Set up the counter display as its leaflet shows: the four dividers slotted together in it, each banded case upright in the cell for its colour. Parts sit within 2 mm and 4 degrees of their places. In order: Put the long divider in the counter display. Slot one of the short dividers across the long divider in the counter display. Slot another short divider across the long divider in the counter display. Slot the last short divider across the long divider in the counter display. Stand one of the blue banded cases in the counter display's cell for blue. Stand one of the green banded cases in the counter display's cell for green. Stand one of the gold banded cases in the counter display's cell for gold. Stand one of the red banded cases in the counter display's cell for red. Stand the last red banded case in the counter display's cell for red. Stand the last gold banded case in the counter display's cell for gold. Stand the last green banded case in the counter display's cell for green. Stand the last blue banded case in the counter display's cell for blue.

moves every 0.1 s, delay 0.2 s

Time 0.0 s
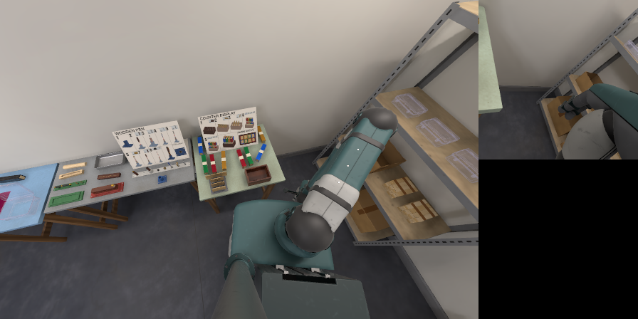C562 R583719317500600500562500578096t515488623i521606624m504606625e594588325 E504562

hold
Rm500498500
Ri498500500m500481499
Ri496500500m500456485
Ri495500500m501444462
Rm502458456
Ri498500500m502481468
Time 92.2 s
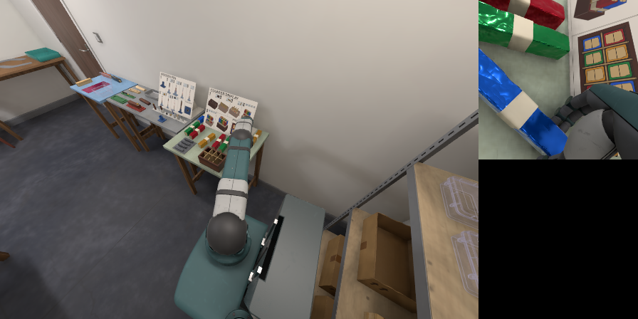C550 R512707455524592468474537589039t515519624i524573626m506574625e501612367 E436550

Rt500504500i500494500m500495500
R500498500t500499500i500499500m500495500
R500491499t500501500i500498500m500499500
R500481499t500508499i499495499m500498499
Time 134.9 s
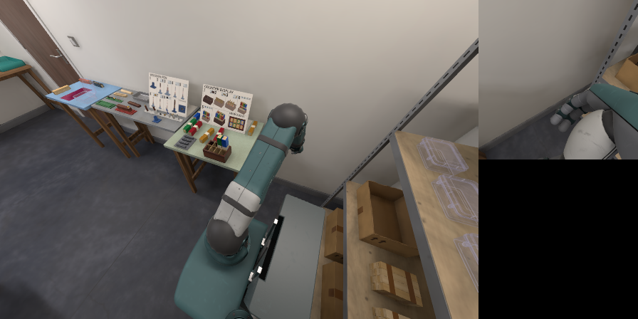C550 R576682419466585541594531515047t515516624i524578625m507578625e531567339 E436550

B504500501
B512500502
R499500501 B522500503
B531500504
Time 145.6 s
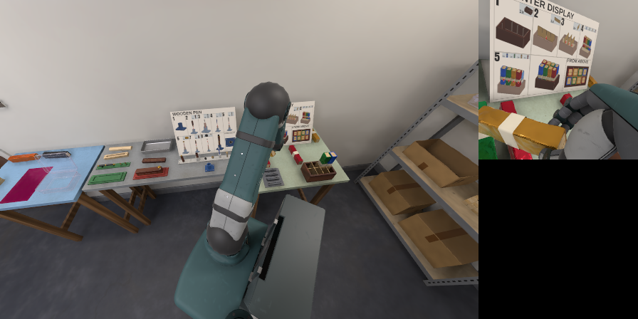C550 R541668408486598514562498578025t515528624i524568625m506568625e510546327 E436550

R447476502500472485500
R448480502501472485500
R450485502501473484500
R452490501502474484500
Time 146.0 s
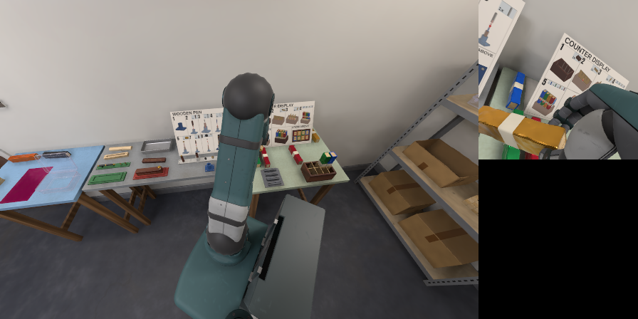C550 R521658408503599511526488596025t515528624i524568625m506568625e500540319 E436550

R453493501503474484500
R453496501503474484500
R454499501503475484500
R455501501504475484500
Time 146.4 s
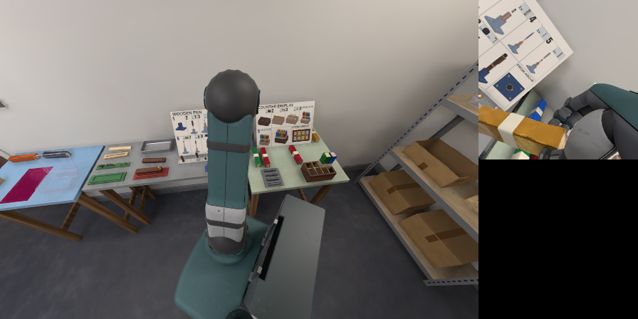C550 R505654408519597518490484598025t515528624i524568625m506568625e495538316 E436550

R455502501505475484500
R455502500506475483500
R456501499507476483500
R456501499508476483500
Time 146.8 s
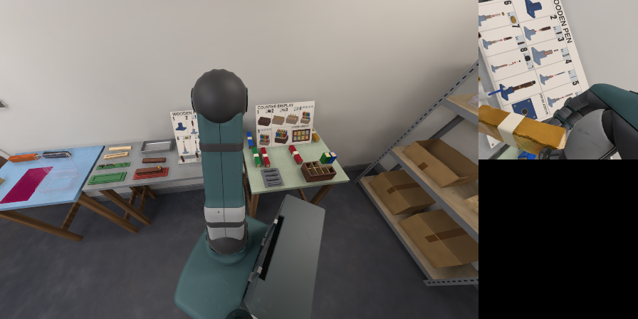C550 R486654409534587535448487584025t515528624i524568625m506568625e488538317 E436550

R456502499508477483500
R458502499508478484500
R462502499508481486500
R469501499507484489500
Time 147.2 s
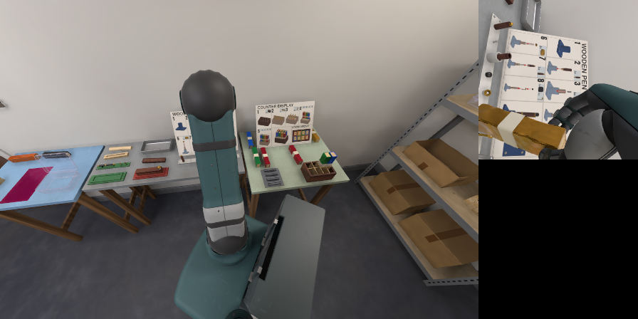C550 R472653410539575554423494564025t515528623i524568625m506568625e484539318 E436550

R477501499505489492500
R485501500503493495500
R493500500502497498500
hold
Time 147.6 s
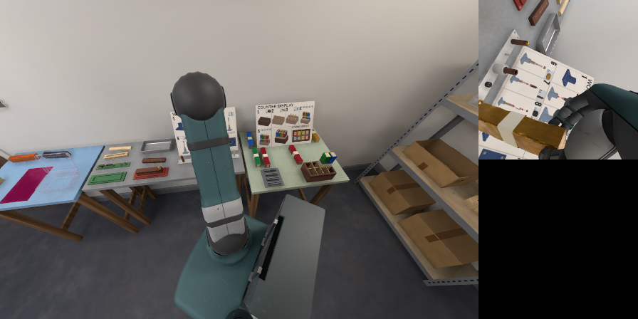C550 R459654410537562569411503545025t515528623i524568625m506568625e479541320 E436550

hold
hold
B499500501
B495500504
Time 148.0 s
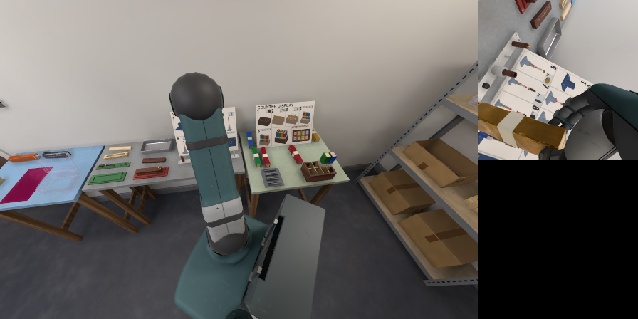C550 R457654410536560571409504542025t515528623i524568625m506568625e479541321 E436550

B488500509
B481500514
B475500518
B469499522
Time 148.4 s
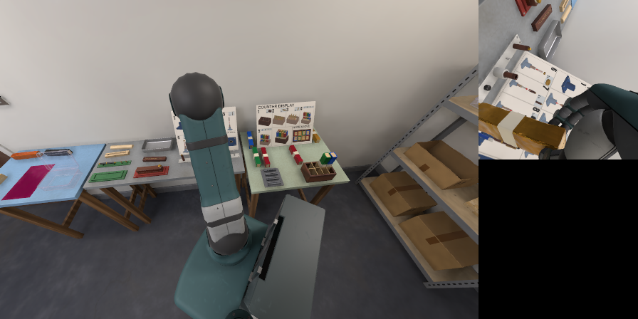C550 R457654410536560571409504542025t515528623i524568625m506568625e478541321 E436550

R500500499 B463499526
B457499529
B452499533
R500499500 B447498538
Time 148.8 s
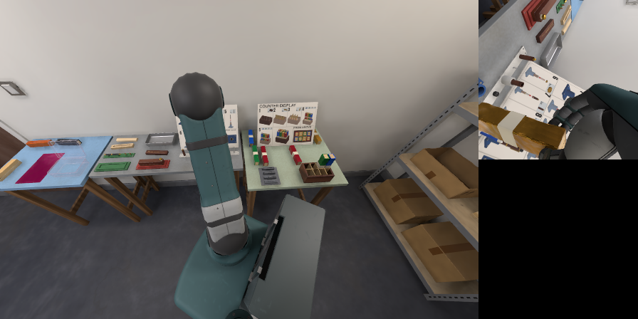C550 R457654410536560571409504542025t515528623i524568625m506568625e479541321 E436550

B442498542
Rt500513497m500492497 B438498544
B434497547
R500500500 B431497550
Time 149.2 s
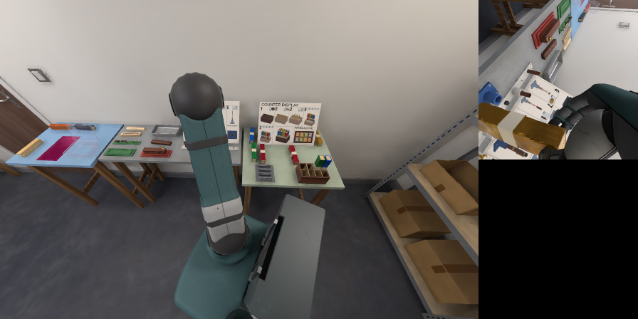C550 R457654410536560571409504542025t515528624i524568625m506568625e477541323 E436550

B429497551
B427496551
B425496554
B423496553
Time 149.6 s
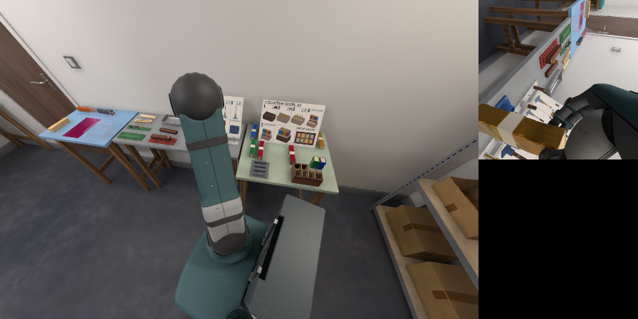C550 R457654410536560571409504542025t515527624i524568625m507568625e479541321 E436550

B423496554
B423496555
R499500500 B424496554
B425496552
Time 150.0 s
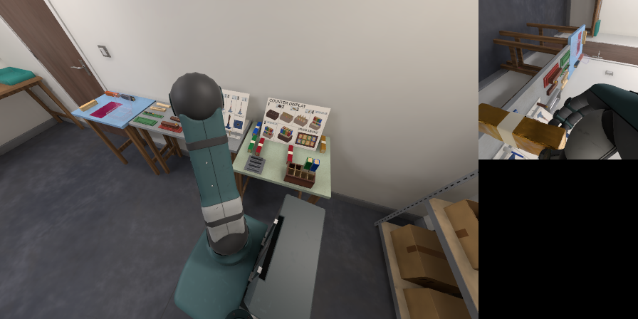C550 R457654410536560571409504542025t515527624i524568625m507568625e476541323 E436550

B427496551
B429496550
B432497548
B435497545
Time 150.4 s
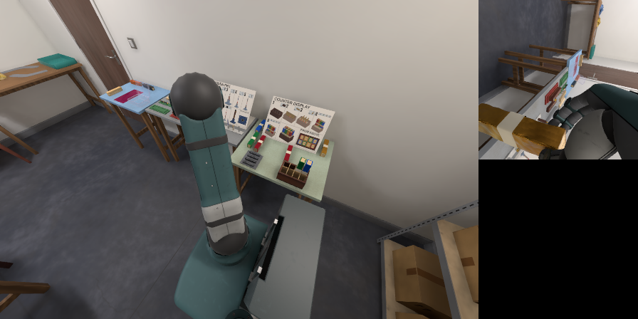C550 R457654410536560571409504542025t515527624i524568625m507568625e478541321 E436550

Rt502514496 B439497543
B443497540
B448498536
B453498532
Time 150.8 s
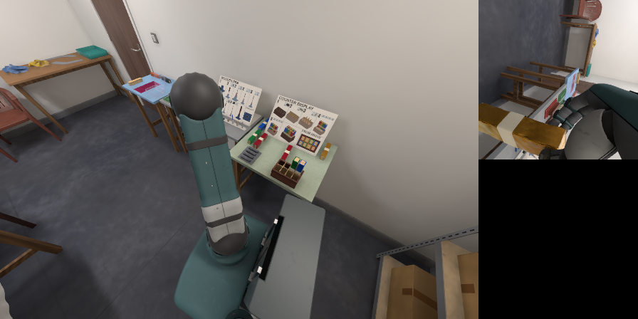C550 R457654410536560571409504542025t515527624i524568625m507568625e476541323 E436550

R500500501 B459498529
B464499525
B470499519
B476499515
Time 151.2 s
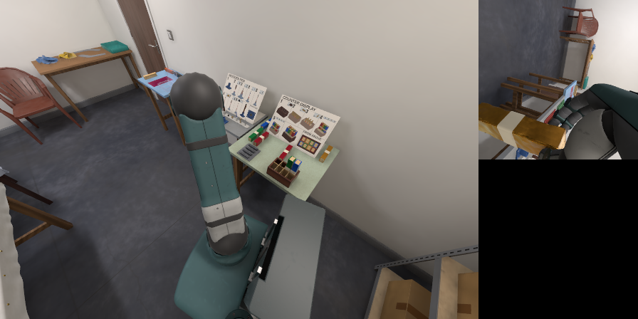C550 R457654410536560571409504542025t515527624i524568625m507568625e477541322 E436550

R500500500 B483499512
B489499507
B495499503
B493499497
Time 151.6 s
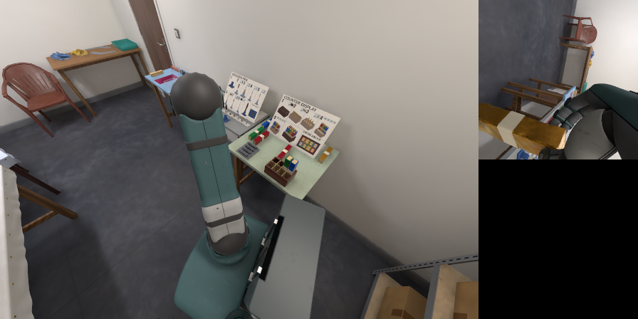C550 R457654410536560571409504542025t515527624i524568625m507568625e478541321 E436550

B483499490
B468500479
R504499499 B455501466
B446502458
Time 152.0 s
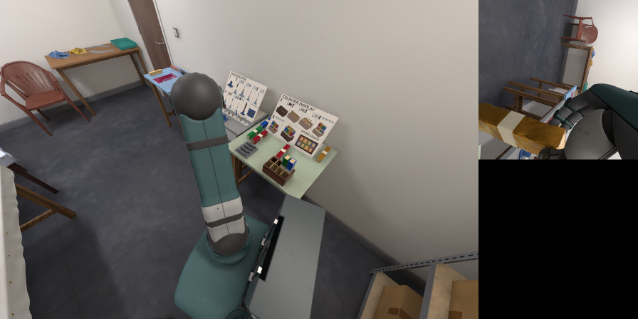C550 R458654410536560571409504542025t515527624i524568625m507568625e480541321 E436550

R501500500 B439502455
B435503452
B434504451
B435504452
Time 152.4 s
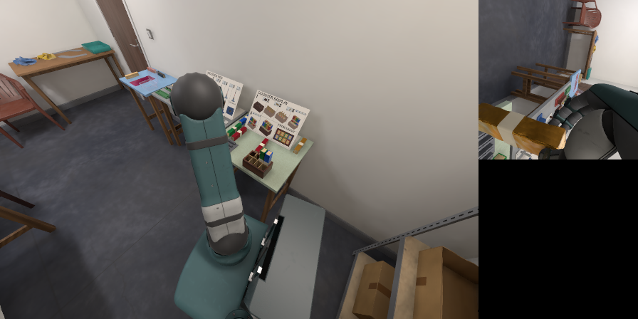C550 R458654410536560571410504542025t515527624i524568625m507568625e475541322 E436550

B440503458
B448503465
B459502471
B471502480
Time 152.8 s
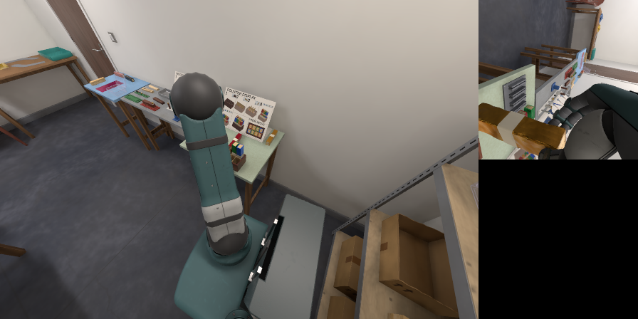C550 R457654410536560571410504542025t515527624i524568625m507568625e475541322 E436550

R498500500 B484501490
hold
hold
hold
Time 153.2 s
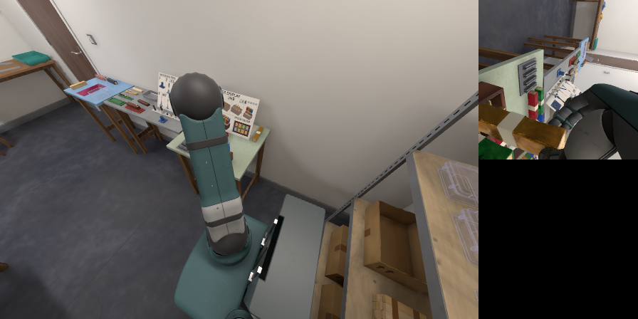C550 R457654410536560571409504542025t515527624i524568625m507568625e478541321 E436550

hold
B500500500
B503500500
B510500500
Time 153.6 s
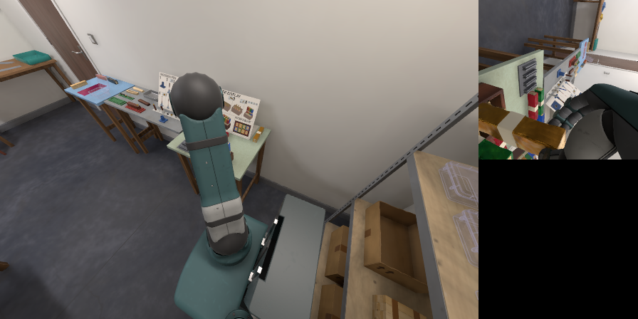C550 R457654410536560571409504542025t515527624i524568625m507568625e478541321 E436550

R499500500 B515500500
B512500499
hold
hold
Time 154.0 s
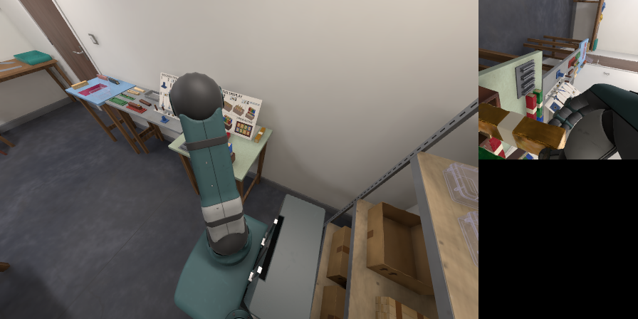C550 R458654410536560571409504542025t515527624i524568625m507568625e480541320 E436550

hold
hold
R502500512498502500500
R508500524497504501500
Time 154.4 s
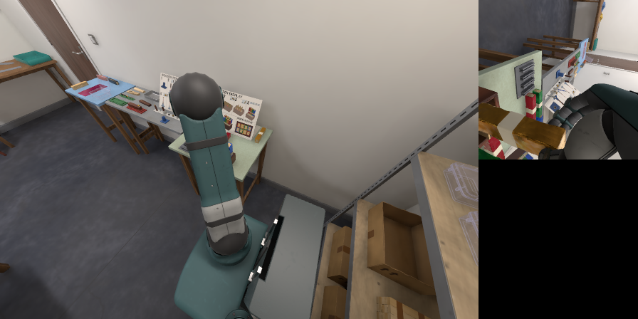C550 R457654410536560571409504542025t515527624i524568625m507568625e479541321 E436550

R511501534496506501500
R512501538496506501500
R514501532497505501500
R515502523498504500500
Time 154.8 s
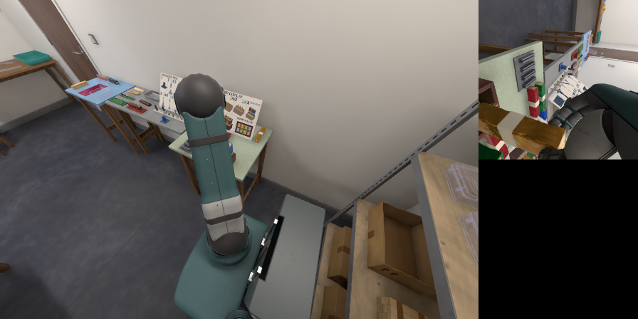C550 R461654420539564566412505547025t515527624i524568625m507568625e479543325 E436550

R511505514499503500500
R506508507
R502506503
R501502501501500500500t501513497m499492497
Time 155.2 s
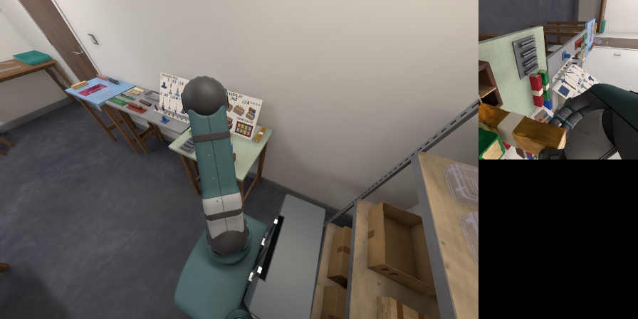C550 R465656429543566562415506552025t515527624i524568625m507568625e480547330 E436550

hold
hold
R500503500
R499506500499500500500
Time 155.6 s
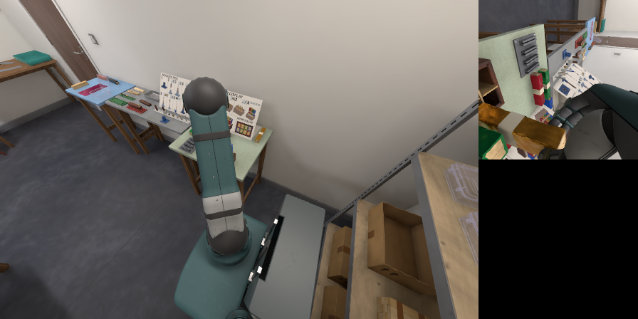C550 R466657430543565562415506552025t515527624i524567625m506567625e480548332 E436550

R499507500
R500507500
R500507499
R500507499
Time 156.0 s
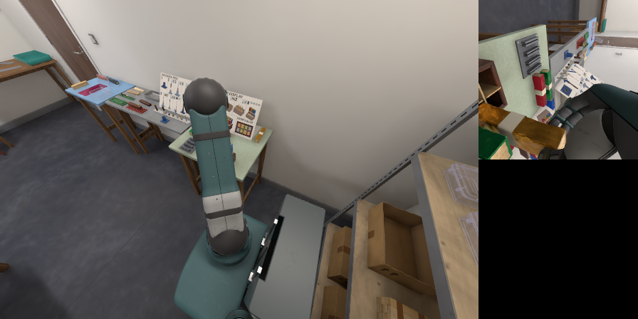C550 R466659430543566562415506552025t515527624i524568625m506567625e480549333 E436550

R500504500
hold
hold
hold
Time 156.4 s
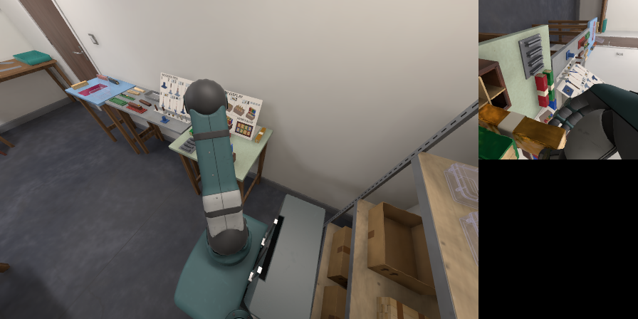C550 R466662430543566562415506552025t515527624i524568625m506567625e480550335 E436550

R499509499t500510498i499494499m500494498
R499518499501499499500t500508498i499496499m500495498
R499521499t500506499m500496499
R499517500t500506499i500497500m500497499
R499510499t500505499i500498500
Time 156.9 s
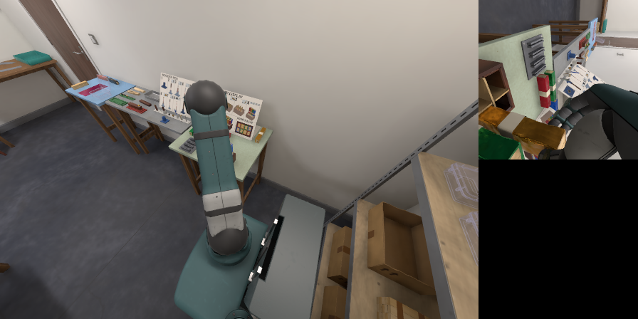C550 R466665430543566562415506552026t515526624i523567625m506567625e479552337 E436550

hold
R500500500t500505499m500498499
Rt500504499
Ri500498499
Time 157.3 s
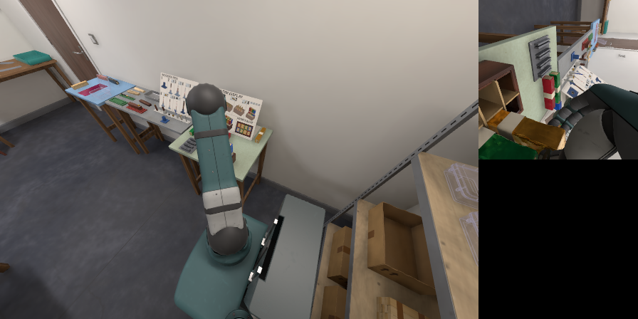C550 R465670429543565563414506551027t515526624i524568625m506568625e478555340 E436550

hold
Rt500502500i500499500m500499500
Rt500501500i500500501m500500501
Rt500498500i500502500m500502500
Rt500496500i500504500m500504500
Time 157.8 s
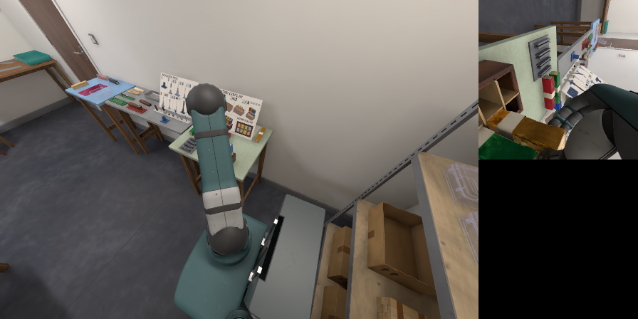C550 R465670429543565563414506551028t515525624i524568625m506568625e478555340 E436550

Rt500491500i500510500m500510500
Ri500508500m500508500
hold
hold
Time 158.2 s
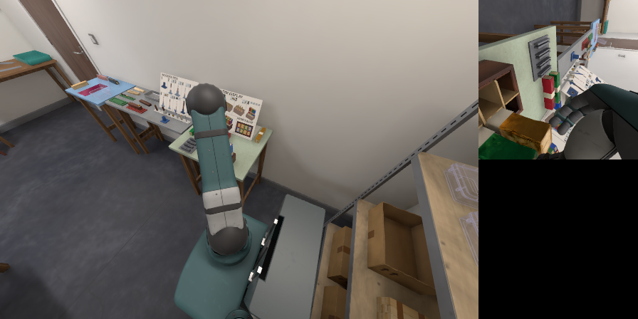C550 R465670429543565563414506551043t515518624i524577626m506577625e478555340 E436550

hold
hold
R498494497
R495484491500499500500
R495479482499499501500
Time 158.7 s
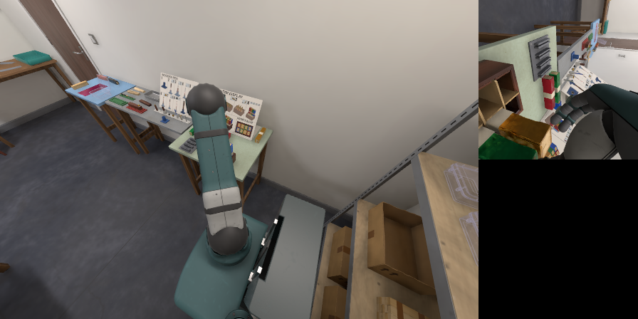C550 R465669429542565563414506551047t515516624i524578625m506578625e478554339 E436550

R498481471497502504500
R512487474495509509500
R533493489492518513500
R549498501491524516500
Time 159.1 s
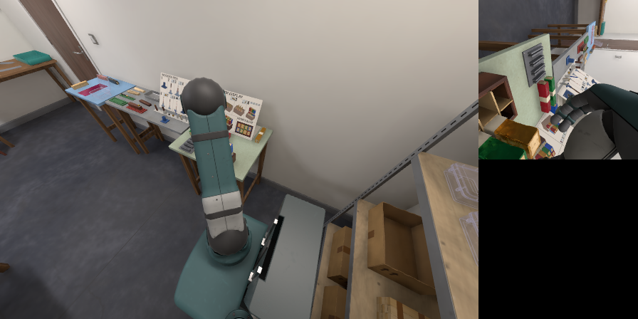C550 R466662420541570559416503555047t515516624i524578625m506578625e480546330 E436550

R554499505491527517500
R555498505492528517500
R556497505492528517500
R556498505493528517500
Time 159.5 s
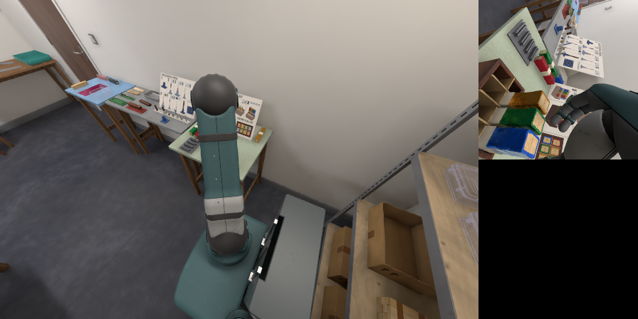C550 R483662419539584537437495578047t515516624i524578625m506578625e486545329 E436550

R556499504494528517500
R557500503495528516500
R558502503496528516500
R558506503497529515500
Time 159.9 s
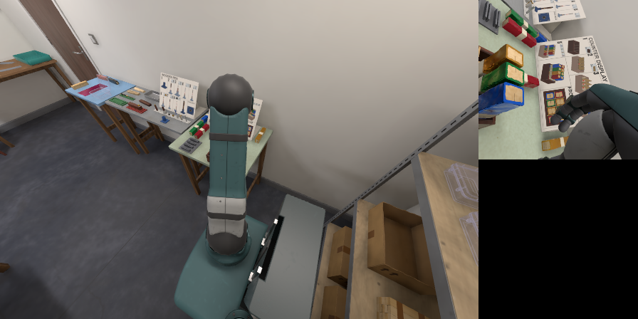C550 R507662420525596512480492598047t515516624i524578625m506578625e496545329 E436550

R559510502497528515500
R561513501498528514500
R562516500498528514500
R562519499499528513500
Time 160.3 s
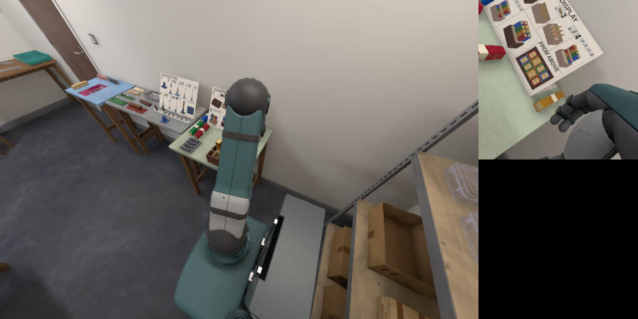C550 R530666421506600502523497597047t515516624i524578625m506578625e506550333 E436550

R563521498500528513500
R564521498500529513500
R564521498500529513500
R564522498501528512500
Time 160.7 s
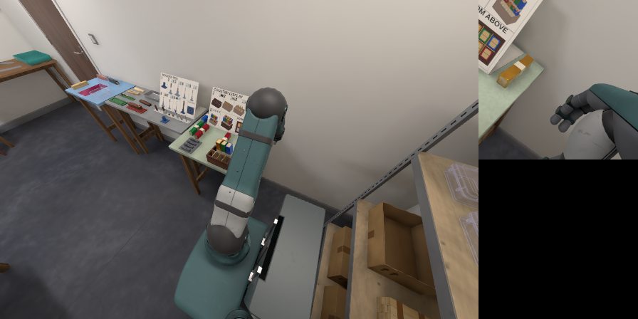C550 R551673421489599501555505583047t515516624i524578625m506578625e516556337 E436550

R565523498501528512500
R563522497501528511500
R559520497501526510500
R549517497501521508500
